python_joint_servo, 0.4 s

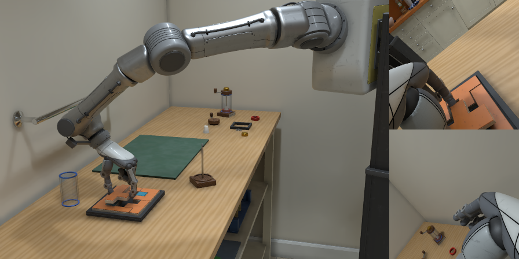R joints -30 33 77 135 -93 79 -115, 293 -483 403, 70 54 -47, 57 -82 -10, 104, tips 9 -10 133, 25 112 135, 7 113 135, -11 113 131. L joints 63 68 -115 48 -48 87 -2, 470 579 50, -1 -1 -100, 94 33 -1, 33, tips 13 -15 134, 16 -80 135, 7 -49 68, -11 -47 60. Torso joints 822. Base. Camera -468 1495 600, 57 -77 -27, -81 -59 -1
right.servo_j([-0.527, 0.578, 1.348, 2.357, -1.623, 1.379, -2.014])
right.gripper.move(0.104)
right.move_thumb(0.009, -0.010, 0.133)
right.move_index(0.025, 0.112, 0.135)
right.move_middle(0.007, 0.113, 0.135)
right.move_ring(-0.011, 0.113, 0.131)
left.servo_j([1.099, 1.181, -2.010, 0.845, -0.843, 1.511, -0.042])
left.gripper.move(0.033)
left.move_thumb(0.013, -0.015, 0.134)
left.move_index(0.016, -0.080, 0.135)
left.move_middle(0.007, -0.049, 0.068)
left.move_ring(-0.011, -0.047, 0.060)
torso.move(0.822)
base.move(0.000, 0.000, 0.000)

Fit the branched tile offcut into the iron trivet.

left.servo_j([1.102, 1.183, -2.010, 0.853, -0.845, 1.509, -0.036])
left.gripper.move(0.018)
left.move_thumb(0.013, -0.029, 0.132)
left.move_index(0.018, -0.068, 0.133)
left.move_middle(0.007, -0.048, 0.068)
